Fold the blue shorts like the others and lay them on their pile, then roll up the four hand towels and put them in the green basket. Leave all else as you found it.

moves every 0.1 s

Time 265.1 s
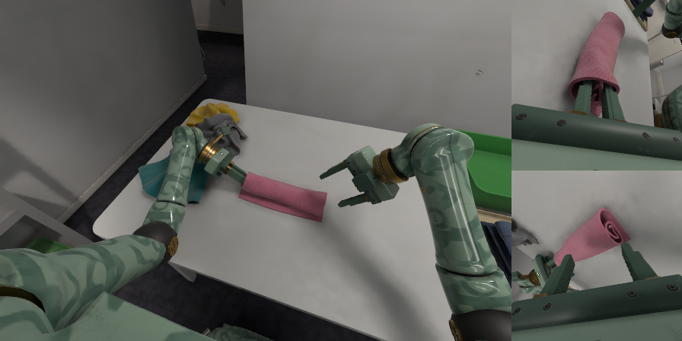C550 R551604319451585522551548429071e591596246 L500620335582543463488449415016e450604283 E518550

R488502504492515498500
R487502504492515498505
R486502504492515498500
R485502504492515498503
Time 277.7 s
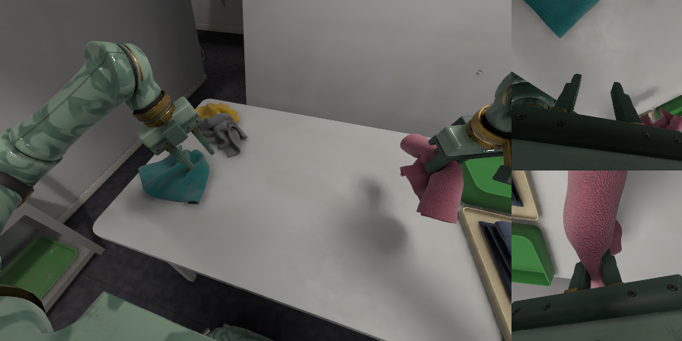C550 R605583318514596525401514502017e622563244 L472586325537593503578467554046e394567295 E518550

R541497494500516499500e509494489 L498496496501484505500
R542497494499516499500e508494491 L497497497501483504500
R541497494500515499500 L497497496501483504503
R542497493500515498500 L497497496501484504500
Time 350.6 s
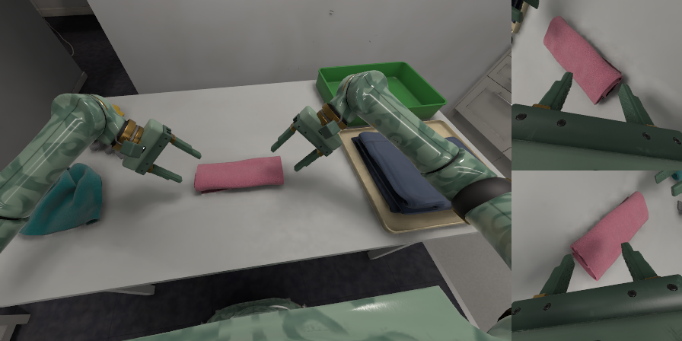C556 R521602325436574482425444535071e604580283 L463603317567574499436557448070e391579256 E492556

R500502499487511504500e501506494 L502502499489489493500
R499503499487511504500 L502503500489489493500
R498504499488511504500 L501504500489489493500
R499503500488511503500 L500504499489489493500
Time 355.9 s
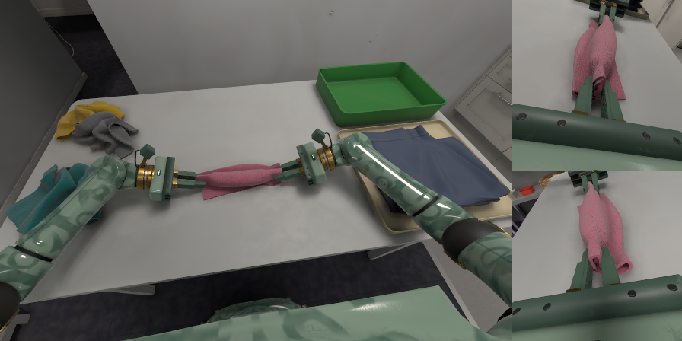C556 R516620325407536488487500599014e602593268 L468621319593535512512500401014e397592243 E492556

R500500500500500500493 L499501499500500501493
R500500499500500500493 L499501499500500500494
hold
hold
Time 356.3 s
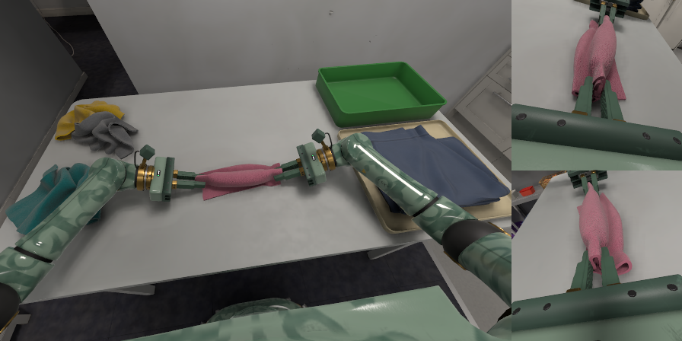C556 R516620325407535488487500599013e603594268 L468621319593534512513500401013e396592243 E492556

hold
hold
R501491499501500500500 L500491499501501501500e498499499
R501481499503499501500 L499481498504501502500e494497497
R501472498507499502500 L499472496507501501500
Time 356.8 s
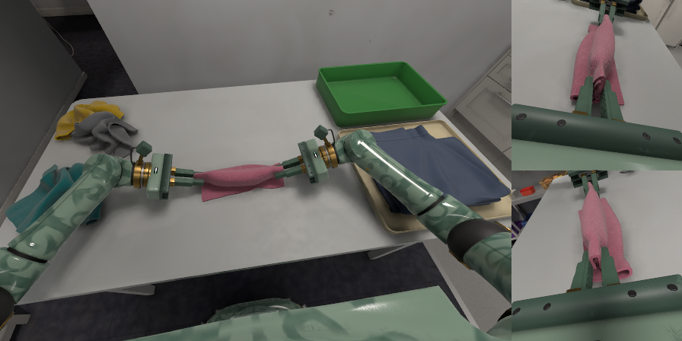C556 R516614324407535489487497599013e604592268 L468616318593536513512505401013e395592242 E492556

R501469497509499503500 L499469495509501500500
R501473496512498505500 L500473495512502499500
R501479496515498507500 L500479495515502498500
R501483495516498507500 L500483495517502497500
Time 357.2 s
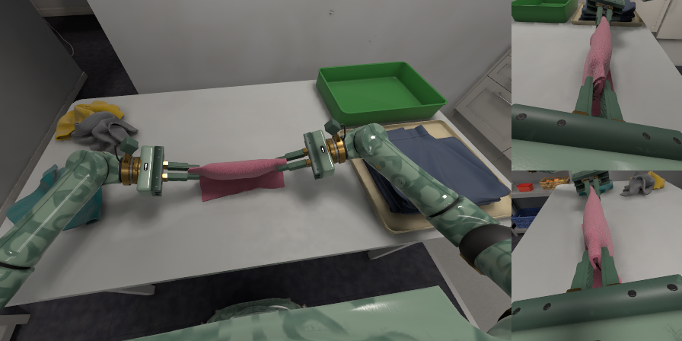C556 R517604323405530493486477596012e607591265 L468605316593531518511523403012e392590239 E492556

R501485494516498507500 L500485494518502498500
R501487494516499507500e497510485 L501487494518502498500
R500488494516499507500 L501489494517502497500
R500489494516498507500 L501490494517502497500
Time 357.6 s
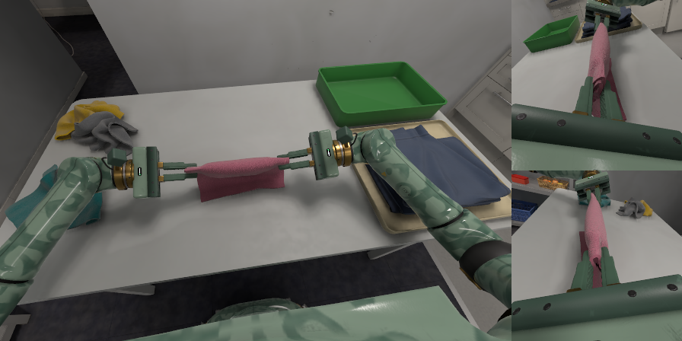C556 R517598320402522497487454588012e607595260 L468600314595522522510546412012e393593233 E492556

R501490494516498507500 L501490494517502498500
R501491494516498507500 L502491494517502498500
R500491494516499506500 L501491494517501499500
R500492495517499504500 L501492494517501500500e510509490
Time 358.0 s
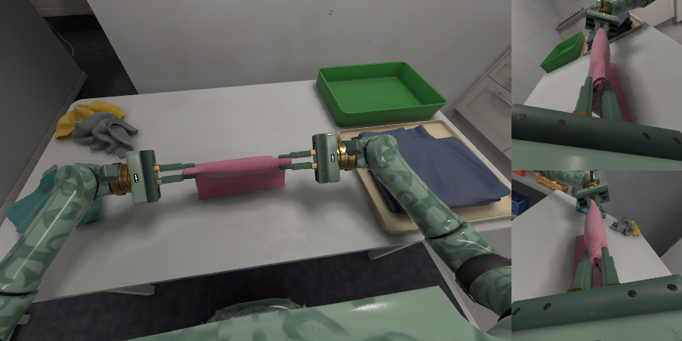C556 R517595318401514499490434574012e605598255 L469596311596515525509566426012e396596229 E492556

R501492495518499503500 L501493495518501501500
R501493495518499503500 L501493495518500502500
R501493495517500503500 L501493495517500503500
R501493495517500503500e492508489 L500493495517500503500
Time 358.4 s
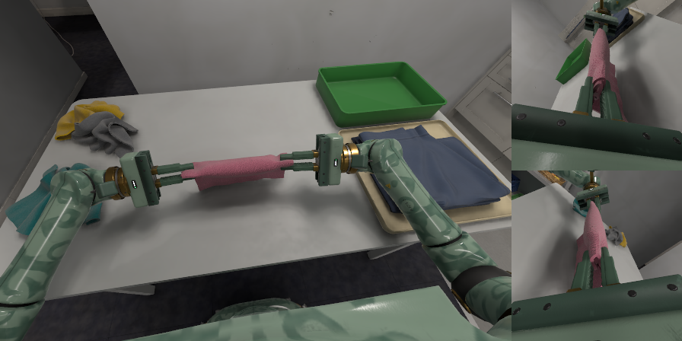C556 R518592316400510502493417555012e603601250 L469593309595511528507583445012e399600225 E492556

R501493495517500502500e491508490 L500493495518501502500
R500494495518500502500 L501494495518501502500
R500494495518500502500 L501494495517500502500
R501494495517500503500 L501495495517500502500
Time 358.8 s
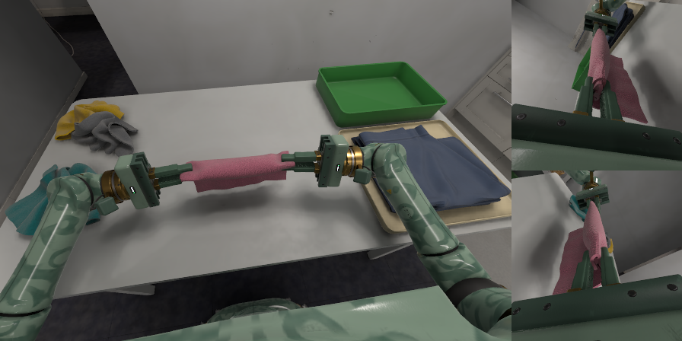C556 R518589314400506504496405532012e600604246 L469591307595506530504595468012e403602222 E492556

R501495496517500503500 L500495496517500502500
R500496496517500502500 L501496496517500502500e513508495
R500496496517500502500 L501496496517500502500e514508495
R500497496517499502500 L501497496518500502500e513506496
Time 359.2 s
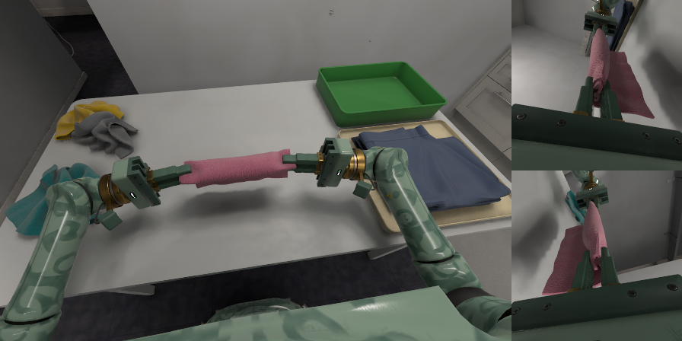C556 R518588312400501505499400508012e596606243 L469589306595501531501600493012e408605219 E492556

R501498497518499502500 L500498496518501503500e512505496
R501498497518500502500 L500499497517500503500
R500498497517500502500 L501499497517500502500
R500498497517500503500e486506495 L501498497517500502500
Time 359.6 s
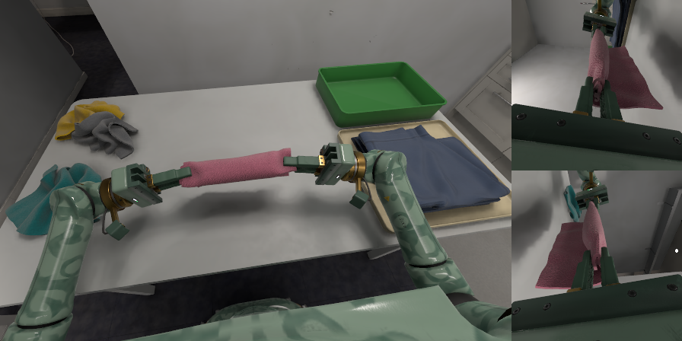C556 R518587311400497505502402482011e592608241 L470589305595497531497598518012e413608218 E492556

R500499497517500503500 L500498497517500502500
R500499497517500502500 L500499497518501503500
R501499497518500502500 L500499498518501503500
R501499498518500502500 L501498498517500502500
